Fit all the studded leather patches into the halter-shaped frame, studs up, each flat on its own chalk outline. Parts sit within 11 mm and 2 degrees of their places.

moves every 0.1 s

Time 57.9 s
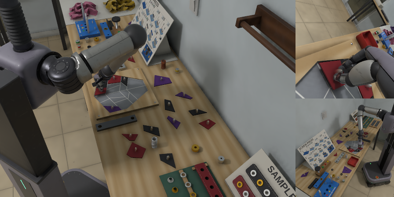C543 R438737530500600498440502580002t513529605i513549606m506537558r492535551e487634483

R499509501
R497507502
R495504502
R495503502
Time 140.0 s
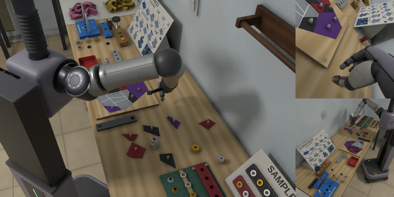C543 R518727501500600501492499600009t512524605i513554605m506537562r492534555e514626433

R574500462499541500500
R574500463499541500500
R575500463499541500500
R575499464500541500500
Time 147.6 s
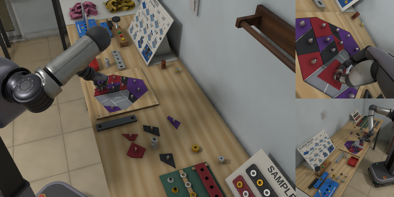C543 R442727520499600500587501550002t513530605i513551606m506537558r492534552e455628470

hold
hold
hold
R500509499
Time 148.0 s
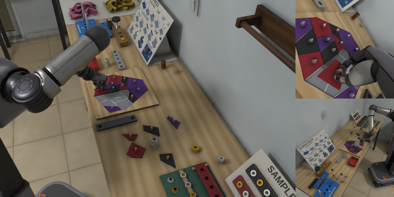C543 R441727520500600500587500550002t513530605i513551606m506537558r492534552e455628470

R500519498
R500526498
R500525499
R499518499
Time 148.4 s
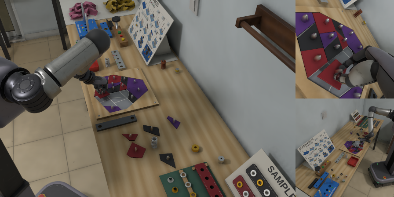C543 R442733519500600500587500549002t513530605i513551606m506537558r492534552e455633472

hold
hold
hold
hold
hold
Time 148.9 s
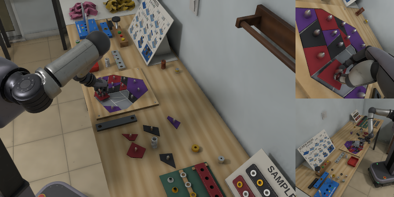C543 R442736519500600500587500550002t513530605i513551606m506537558r492534552e455634473

hold
R498502500501501498500
R497504500502502497500
R497507500502502497500
R498508500501502498500
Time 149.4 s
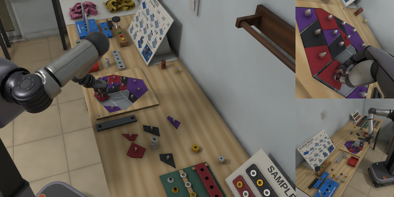C543 R441738519502600501588498548002t513530605i513551606m506537558r492534552e454636474

R497506500
R496504501t500503499
hold
R496502500t500502499i501497499
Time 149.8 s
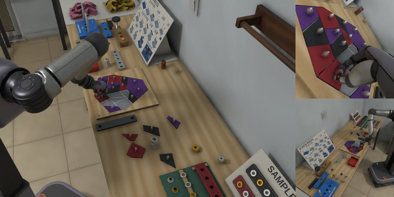C543 R441739520503600501588497547002t513529605i513551606m506537558r492534552e453638475

Rt500501500i500499500
Rt500499500i500501500
R499500500t500498500i499503500
Rt500497500i499504500
Rt500496500i499504500
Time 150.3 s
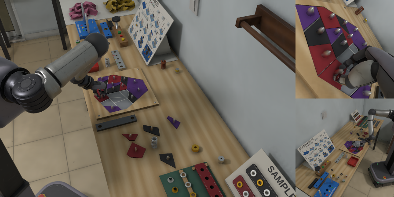C543 R440740520502600501588497547005t512527605i513553606m506537559r492534552e452638476

Rt500496500i500502500m500500501r500500501
Rt500498500m500500502r500500502
Ri500499500r500500503
Rm499500502
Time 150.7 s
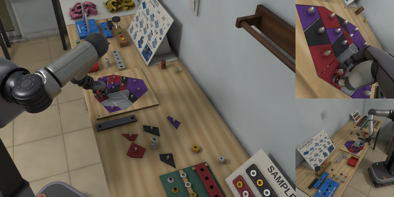C543 R440740520502600501588497547009t512524605i513555606m506537560r492534554e452638476

hold
Rm500500502
hold
Rm500500501
hold
R499497500
R500486499500500501500
R502473497499501502500
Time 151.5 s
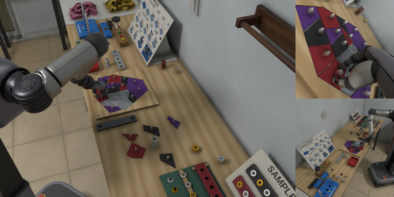C543 R440739520502600501588497547009t512524605i513554606m505537562r492534555e453637475

R513465484499504502500
R526464469499508502500
R540473452499511501500e532473455
R549484441500512500500
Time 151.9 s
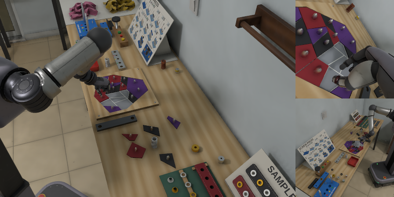C543 R447729512500600500591500542009t512524605i513554606m505537562r492534555e459628467

R554493434500513500500
R555498432500513500500
R556499431500514500500
R556499432500514500500e524495430
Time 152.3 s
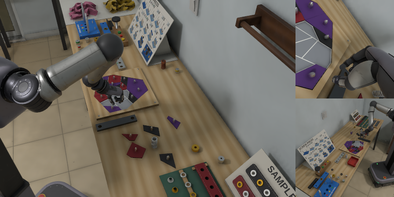C543 R465727492500600501596500529009t512524605i513554606m505537562r492534555e469624448

R556499431499514500500e519497427
R555500431499513500500
R555500431499513500500
R555500432500513500500
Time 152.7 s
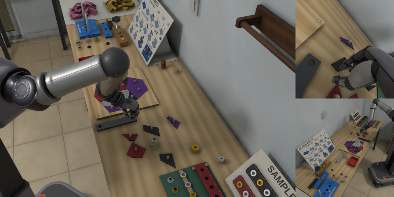C543 R483727471500600500599500514009t512524605i513554606m505537562r492534555e474622425

R555500432500513500500
R555501432500514500500
R556500432499514500500
R555501432499514499500
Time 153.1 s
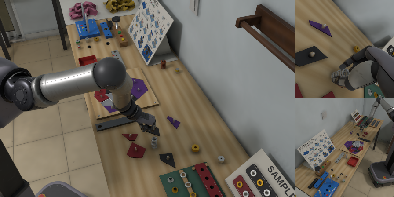C543 R501727450499600501600501500009t512524605i513554606m505537562r492534555e472619411

R552504436499513499500e496494493
R546510443499511499500
R535516457499509499500
R523520472499507500500
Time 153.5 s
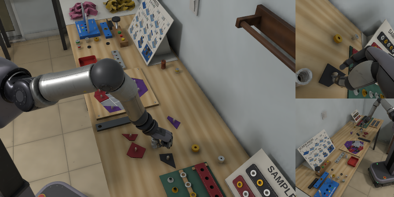C543 R515729433500600501599500489009t512524605i513554606m505537562r492534555e472619408

R512516485
hold
R501503498500501499500
hold
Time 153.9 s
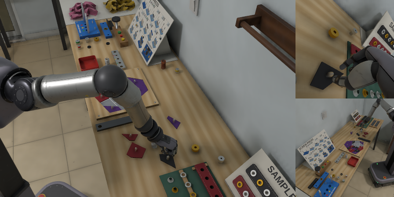C543 R519734428500600500599500484009t512524605i513554606m505537562r492534555e473623407

hold
hold
R499510502
R499519502
